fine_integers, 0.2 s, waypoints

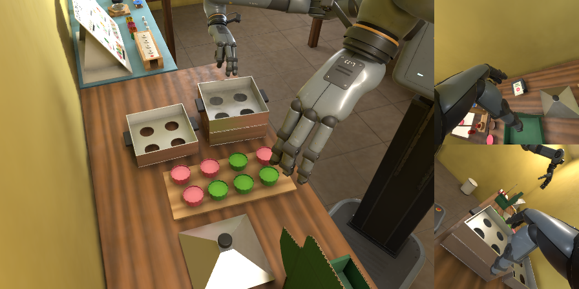R 230 -609 161, 34 23 -91, 38 85 36, 96, tips 17 -12 122, 29 105 124, 6 106 125, -13 40 69. L 601 -79 471, 0 0 -100, -100 0 0, 96, tips 17 13 122, 29 -106 123, 6 -107 125, -18 -107 121. Base. Camera 948 88 840, -48 -49 -72, -72 70 0
23036,-60891,16116,6451,27472,4521,9600,1706,-1206,12216,2896,10500,12385,560,10622,12471,-1302,3981,6862,60148,-7875,47111,-22217,22211,8,9600,1684,1265,12195,2906,-10598,12349,560,-10691,12459,-1799,-10702,12099,0,0,0

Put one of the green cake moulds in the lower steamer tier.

23280,-60585,16146,6594,27492,4489,9600,1710,-1058,12252,2871,10264,12417,560,10364,12452,-1300,3979,6658,60154,-7885,47107,-22206,22202,-10,9600,1684,1264,12196,2906,-10598,12349,560,-10690,12459,-1799,-10702,12099,-13,-1,-1
